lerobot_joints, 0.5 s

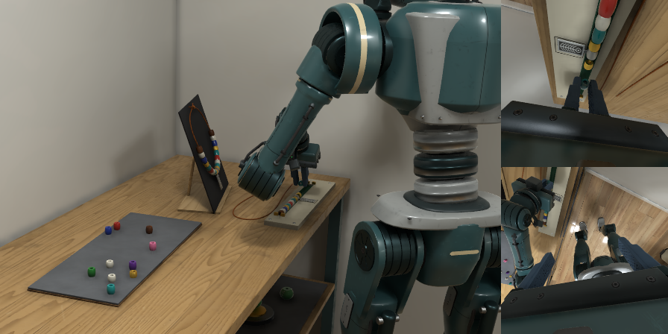R joints 97 4 -73 110 103 -103 108, 284 49 361, 0 0 -100, 0 -100 0, 110. L joints 8 27 -25 111 31 -79 -3, 438 159 54, 37 -26 -89, 57 82 -1, 15. Torso joints 496. Base. Camera -1216 732 601, 93 -24 -28, -24 -97 4
{"right_j1.pos": 97.1, "right_j2.pos": 4.3, "right_j3.pos": -73.4, "right_j4.pos": 110.1, "right_j5.pos": 102.8, "right_j6.pos": -103.5, "right_j7.pos": 108.5, "right_grip.pos": 100, "left_j1.pos": 8.2, "left_j2.pos": 26.9, "left_j3.pos": -24.8, "left_j4.pos": 111.4, "left_j5.pos": 30.5, "left_j6.pos": -78.7, "left_j7.pos": -2.6, "left_grip.pos": 13, "t1.pos": 495.8, "forward.pos": 0.0, "left.pos": 0.0, "turn_left.pos": 0.0}

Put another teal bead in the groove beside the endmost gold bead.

{"right_j1.pos": 97.1, "right_j2.pos": 4.3, "right_j3.pos": -73.4, "right_j4.pos": 110.1, "right_j5.pos": 102.8, "right_j6.pos": -103.5, "right_j7.pos": 108.5, "right_grip.pos": 100, "left_j1.pos": 6.9, "left_j2.pos": 26.3, "left_j3.pos": -25.6, "left_j4.pos": 107.8, "left_j5.pos": 29.5, "left_j6.pos": -74.5, "left_j7.pos": -3.9, "left_grip.pos": 27, "t1.pos": 495.8, "forward.pos": -0.1, "left.pos": 0.0, "turn_left.pos": 0.0}
